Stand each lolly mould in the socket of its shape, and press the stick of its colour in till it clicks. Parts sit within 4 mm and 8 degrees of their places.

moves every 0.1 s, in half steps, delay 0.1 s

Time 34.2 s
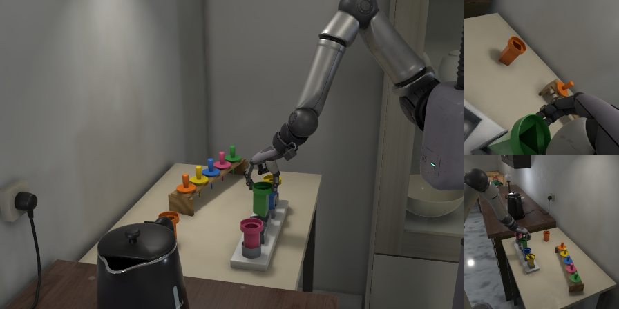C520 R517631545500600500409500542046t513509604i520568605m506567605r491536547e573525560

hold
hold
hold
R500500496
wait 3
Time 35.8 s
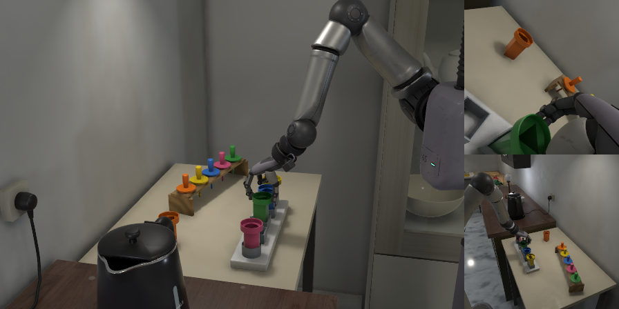C520 R517639545501600500409501542046t513509604i520568605m506567605r491536547e568529559

R501504497
hold
hold
Rt500508500i500496500m500496500
R502496499t499500500i500499500m500499500
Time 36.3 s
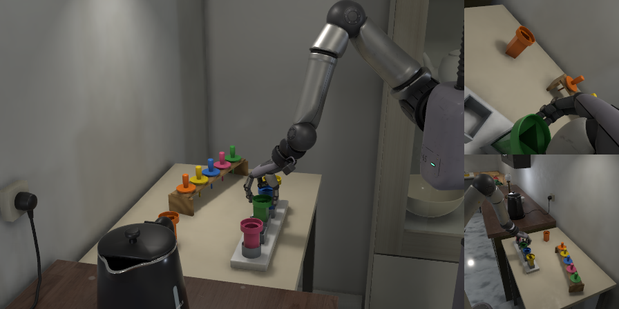C520 R517640545501600500409501542046t513509604i520568605m506567605r491536547e566531560

R502494499t500499500i500502500m500501500
R499490498t500498500i500503500m500503500
R494478496t500497500i500504500m500504500
R481466495t501500500i500501500m500501500e517486500
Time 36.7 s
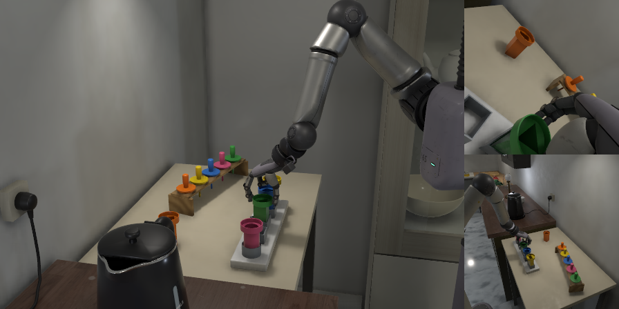C520 R516639545501600500409501542051t513507604i520570605m506570605r491536547e567530560

R453462488t500495500i500506500m500506500r500499502
R420468482500498500500r500499504
R391478474500496500500r501499504
R372488470t500499500r501499505
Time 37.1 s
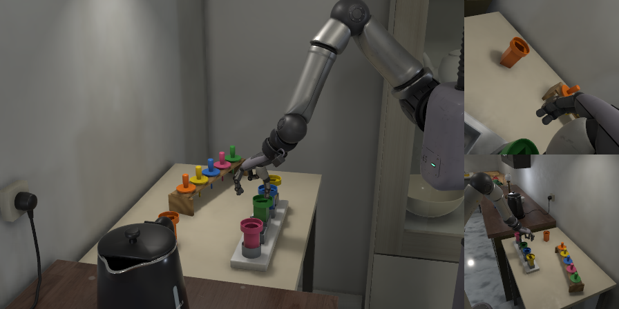C520 R508634544501600500409501542061t513502605i520576605m506575605r491535550e568529558

R365496469499496503500r500499505
R362502470499496503500
R362506470r500500502
R362510472501496502500
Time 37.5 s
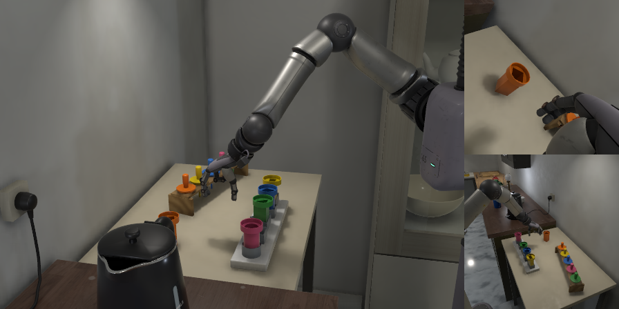C520 R487634539501600500408501540062t513502605i520577605m506576605r491533555e560538557

R365514473501496502500
R374516474501496502500
R395518479
R423520483
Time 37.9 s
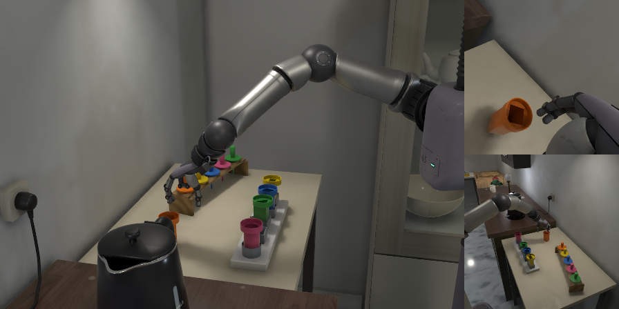C520 R466636535501600500408501538062t513502605i520577605m506576605r492534555e550555555

R453516490
R479508495
hold
hold
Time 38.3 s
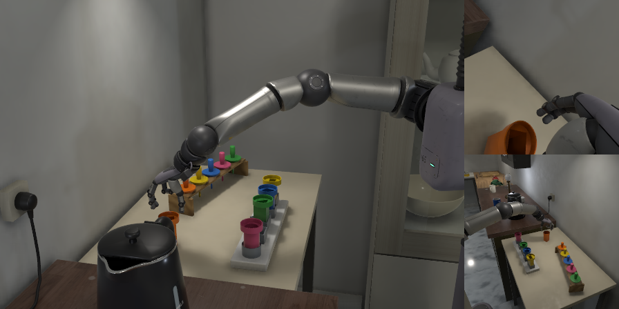C520 R458638533501600500407500538062t513502605i520577605m506576605r492534555e547569551

hold
hold
R502508499
R504518499
R504526499
